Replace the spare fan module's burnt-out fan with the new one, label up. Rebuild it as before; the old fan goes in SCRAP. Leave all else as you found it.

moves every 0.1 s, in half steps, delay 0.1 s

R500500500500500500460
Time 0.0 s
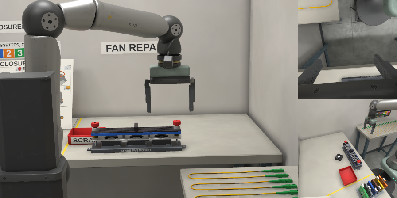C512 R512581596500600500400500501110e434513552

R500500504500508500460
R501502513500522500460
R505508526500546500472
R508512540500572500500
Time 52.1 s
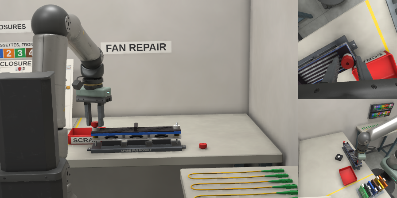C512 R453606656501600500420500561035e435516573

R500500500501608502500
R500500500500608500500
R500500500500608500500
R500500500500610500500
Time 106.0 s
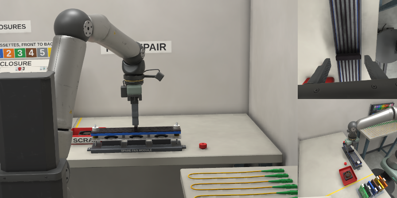C512 R486601657500600500503500400072e448519578

R457490560498440501500
R449498570498428501500
R448510568500430500500
R456526558502440499500
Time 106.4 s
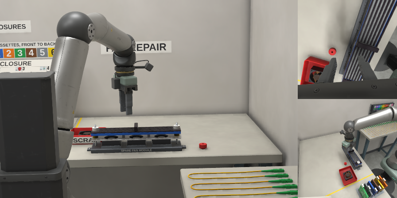C512 R476598671500600499550500414046e450522588

R470544540501458502500
R487558519501480502500
R495558504
R499542498
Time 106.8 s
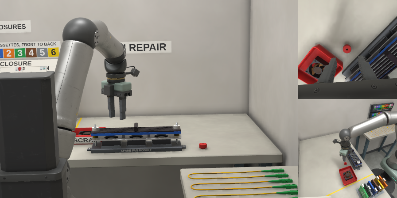C512 R470606678500600500571500429046e452525593

R500522500
R502508499
hold
hold
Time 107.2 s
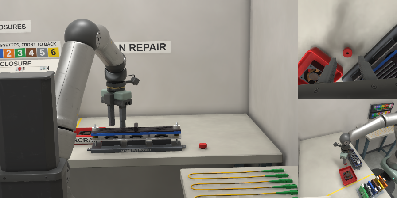C512 R470613678500600500571500429046e453526594

hold
R501510502
R501524502
R501544502
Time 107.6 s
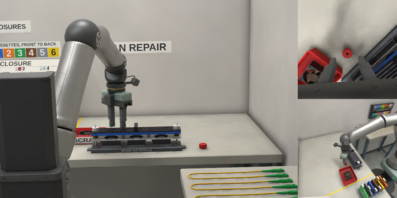C512 R470615678500600500570500429046e453527595

R500556500
R500548500
R500530500e496506511
R500514500
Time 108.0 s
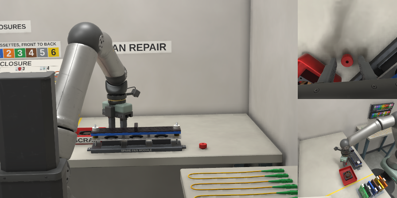C512 R471625678500600500570500429046e454529598

R498506501
hold
R500500500499500498468
hold
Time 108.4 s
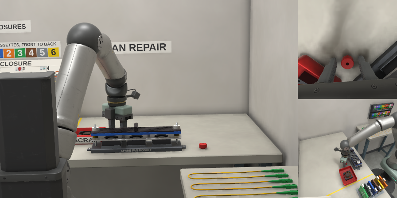C512 R470626678500600500570500429037e453529598

hold
hold
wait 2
R500488500
R500470500
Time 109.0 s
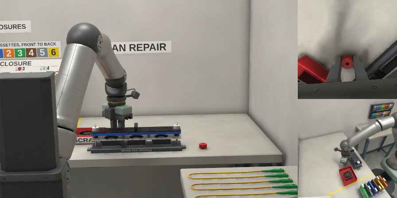C512 R470625678500600500570499429024e453528598

R500444500
R500422500
R499408498
R495410494
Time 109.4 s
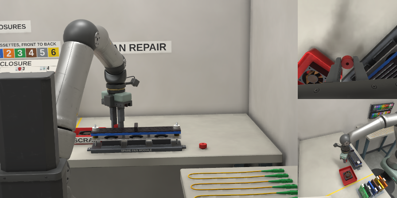C512 R470609678500600500571500429024e451525593

R479430474
R461454454
R446478435
R440494427
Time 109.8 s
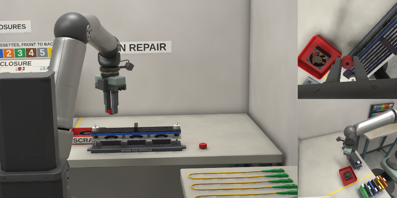C512 R463598669501600500570500429024e445519582

R444502431
R455506446
R473514466
R489520485
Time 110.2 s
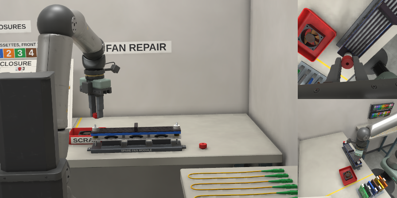C512 R453599657501600500570500429024e438515571

R497516497
hold
R500500500
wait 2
R500506500
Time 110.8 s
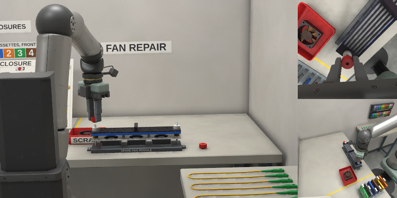C512 R453601656500600500570500429024e438515571

R500512500
R501514502
R500512500
R500512500
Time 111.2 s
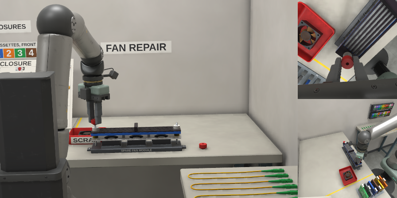C512 R453604657500600500570499429024e439516572

R500510500
R500506500
R500504500
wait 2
R500504500500524500500
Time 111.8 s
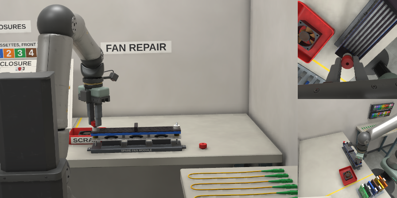C512 R453605657500600500570500429024e439516573

R500504500500554500500
R500504500500580500500
R500504500500600500500
R500504500500610500500
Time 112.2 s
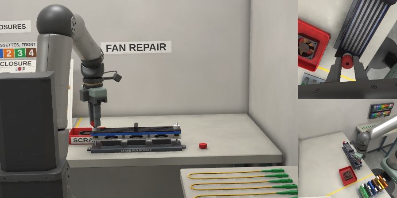C512 R453605656500600500532500405024e438516573

R500504500500610500500
R500504500500610500500
R500504500500610500500
R500504500500610500500
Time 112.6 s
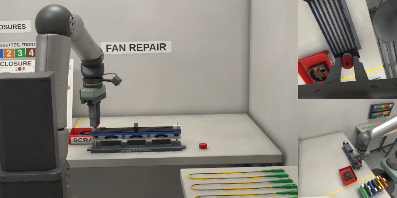C512 R453605656500600500452500412024e437516573

R500504500500610500500
R500504500500612500500
R500502500500610500500
R500502500500610500500
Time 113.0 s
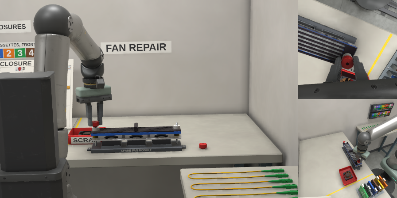C512 R453605656500600500403500477024e436516573

R500502500500610500500
R500502500500610500500
R500502500500610500500
R500502500500612500500
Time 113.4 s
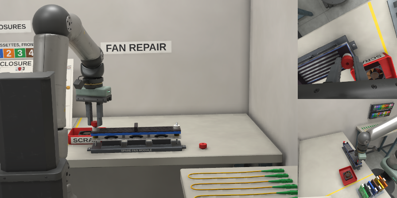C512 R453605656500600500412500547024e436516573

R500502500500612500500
R500502500500610500500
R500502500500610500500
R500502500500610500500
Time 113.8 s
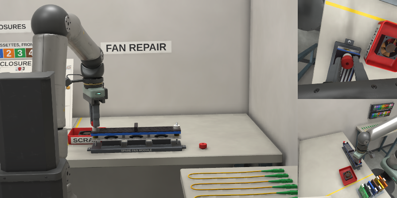C512 R452605656500600500485500599024e435516573

R500502500500610500500
R502502499500610500500
R502502499500606500500
R500502500500588500500
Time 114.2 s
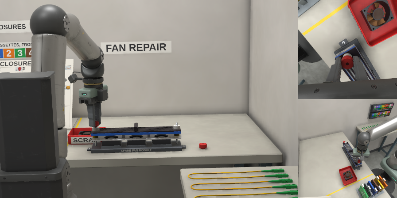C512 R453605657500600500563500577024e434516573

R500502500500566500500
R500502500500536500500
hold
hold
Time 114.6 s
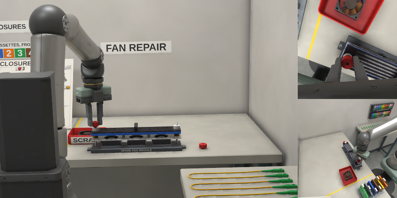C512 R453605657500600500589500546024e434516573

R500502500500500500511
hold
hold
hold
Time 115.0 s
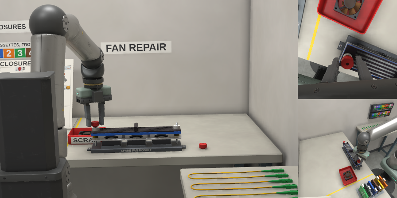C512 R453605656500600500589500545035e434516574

R500500500500496500500
R500500500500474500500
R500500500500448500500
R500500500500420500500
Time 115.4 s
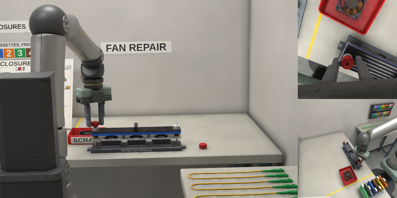C512 R453605656500600500585500553035e434516574

R500498500500400500500
R502498499500394500500
R500500500500392500500
R500502500500392500500
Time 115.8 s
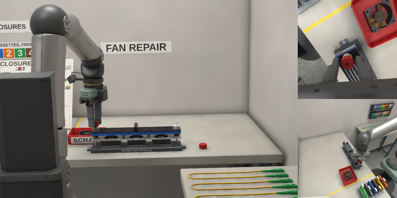C512 R453605656500600500521500598035e435516573

R500500500500392500500
R500500500500390500500
R500500500500390500500
R500500500500392500500
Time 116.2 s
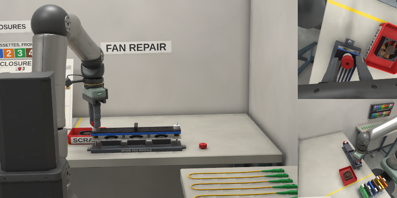C512 R453605656500600500451500587035e435516573

R500500500500392500500
R500500500500390500500
R500500500500392500500
R500500500500392500500
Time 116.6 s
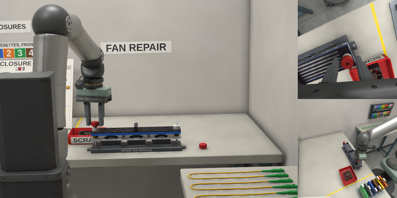C512 R453605656500600500401500512035e436516573

R500500500500390500500
R500500500500390500500
R500500500500392500500
R500500500500392500500
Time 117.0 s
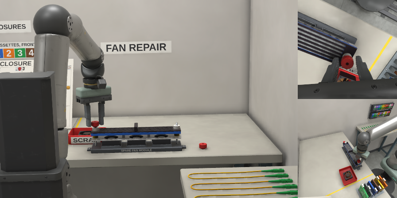C512 R453605656500600500418500443035e437516573

R500500500500392500500
R500498500500390500500
R500498500502390499500
R500500500502392499500
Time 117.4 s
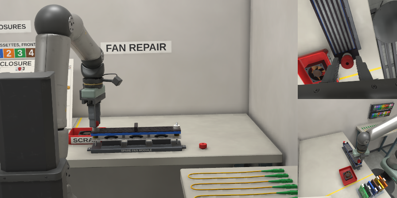C512 R453605656500600500497500400035e437516573

R500500500500396500500
R500500500500412500500
R500500500500434500500
R500500500500464500500
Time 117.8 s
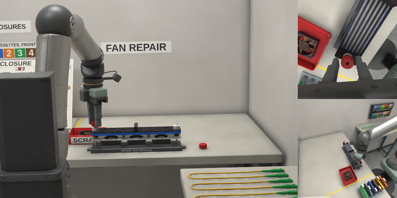C512 R453605656500600500558500419035e438516573

R500500500500488500500
hold
R500500500500500500479
hold
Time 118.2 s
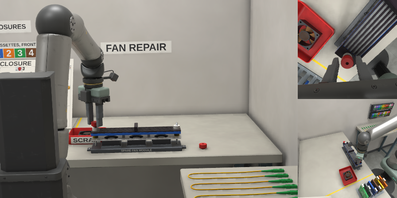C512 R453605656500600500571500430035e438516572

hold
hold
hold
hold
R500500500500506500500
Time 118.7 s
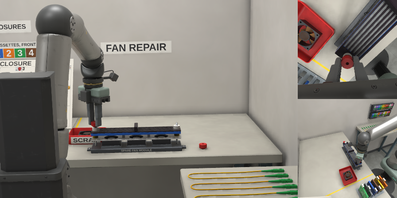C512 R453605656500600500571500430025e438516573

R500500500500526500500
R500500500500550500500
R500500500500578500500
R500500500500600500500
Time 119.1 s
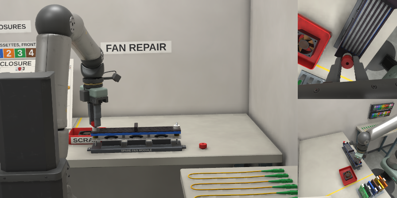C512 R453605656500600500541500409025e438516573

R500500500500608500500
R500500500500608500500
R500500500500608500500
R500500500500610500500
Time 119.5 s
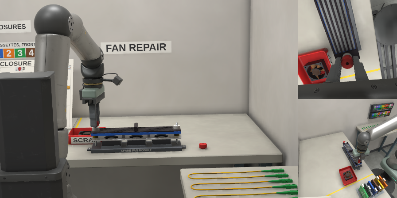C512 R453605656500600500470500404025e437516573

R500500500500610500500
R500500500500608500500
R500500500500608500500
R500500500500610500500
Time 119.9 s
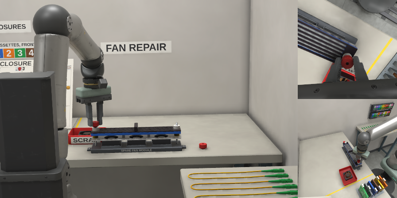C512 R453605656500600500406500467025e436516573

R500500500500610500500
R500500500500610500500
R500500500500610500500
R500500500500608500500
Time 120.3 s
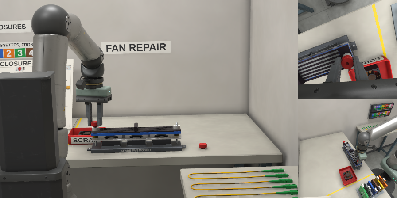C512 R453605656500600500408500538025e435516573

R500500500500608500500
R500500500500610500500
R500500500500610500500
R500500500500608500500e504500500
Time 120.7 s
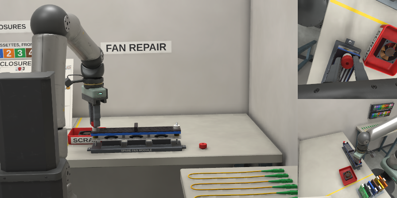C512 R453605656500600500466500594025e435516573

R500500500500610500500
R500500500500610500500
R500500500500608500500
R500500500500606500500
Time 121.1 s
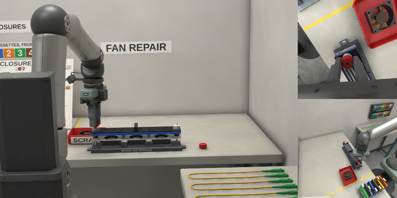C512 R453605656500600500555500584025e435516573

R500500500500590500500
R500500500500566500500
R500500500500536500500
hold
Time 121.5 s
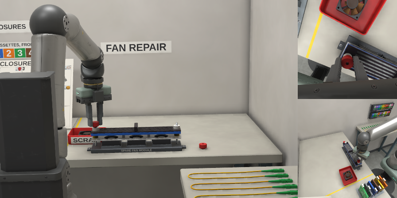C512 R453605656500600500588500547025e434516573

hold
R500500500500500500511
hold
hold
